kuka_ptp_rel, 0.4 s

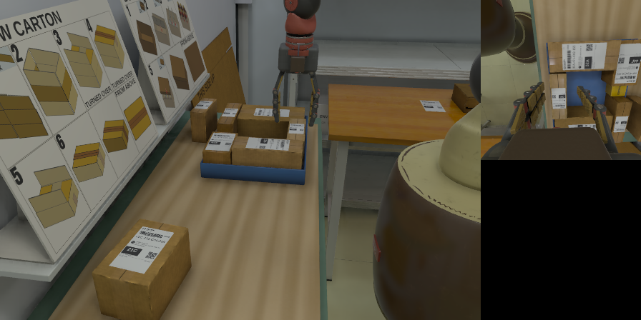R joints 39 -8 47 101 -1 39 -125, 377 -287 146, 1 -2 -100, 100 -5 1, 73. Torso joints 252. Camera 409 708 542, 10 -88 -47, -99 -10 -1

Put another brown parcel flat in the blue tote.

PTP_REL {A1 -11.33, A2 -4.48, A3 -0.65, A4 3.66, A5 0.55, A6 -0.73, A7 11.71}
GRIP(125.0)
